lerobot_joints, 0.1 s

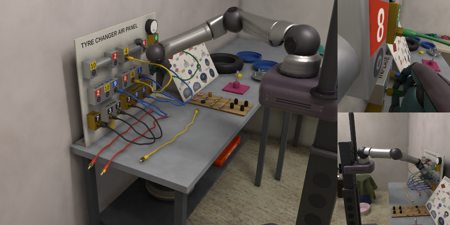R joints 29 89 69 73 47 -93 -25, 708 -105 993, 49 -21 -85, -12 -98 17, 0, tips 13 36 105, 18 58 108, 7 45 62, -10 43 56, -22 42 51. Torso joints 842. Base. Camera -173 1310 1616, 44 -78 -45, -87 -50 1
{"j1.pos": 29.4, "j2.pos": 89.3, "j3.pos": 68.7, "j4.pos": 73.0, "j5.pos": 46.6, "j6.pos": -93.2, "j7.pos": -24.6, "grip.pos": 0, "thumb_x.pos": 12.5, "thumb_y.pos": 36.1, "thumb_z.pos": 105.4, "index_x.pos": 18.2, "index_y.pos": 57.8, "index_z.pos": 108.5, "middle_x.pos": 6.7, "middle_y.pos": 45.1, "middle_z.pos": 62.5, "ring_x.pos": -10.1, "ring_y.pos": 43.2, "ring_z.pos": 55.8, "little_x.pos": -21.9, "little_y.pos": 41.8, "little_z.pos": 51.2, "t1.pos": 842.4, "forward.pos": 0.0, "left.pos": 0.0, "turn_left.pos": 0.0}

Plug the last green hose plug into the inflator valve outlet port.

{"j1.pos": 27.5, "j2.pos": 89.5, "j3.pos": 68.9, "j4.pos": 69.4, "j5.pos": 46.6, "j6.pos": -91.7, "j7.pos": -26.3, "grip.pos": 0, "thumb_x.pos": 20.1, "thumb_y.pos": 55.4, "thumb_z.pos": 93.2, "index_x.pos": 23.3, "index_y.pos": 36.4, "index_z.pos": 93.5, "middle_x.pos": 6.7, "middle_y.pos": 45.2, "middle_z.pos": 62.4, "ring_x.pos": -10.4, "ring_y.pos": 42.6, "ring_z.pos": 55.9, "little_x.pos": -21.4, "little_y.pos": 41.2, "little_z.pos": 51.6, "t1.pos": 842.5, "forward.pos": 0.2, "left.pos": 0.0, "turn_left.pos": 0.0}
